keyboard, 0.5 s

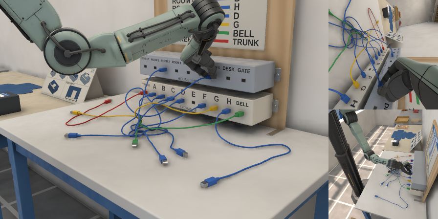R 136 187 1052, 54 71 45, -67 4 74, 0, tips 20 43 148, 22 70 150, 8 54 77, -14 52 68. Base. Camera 366, 0 27 96, 100 2 0

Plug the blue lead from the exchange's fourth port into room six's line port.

> a2 s1
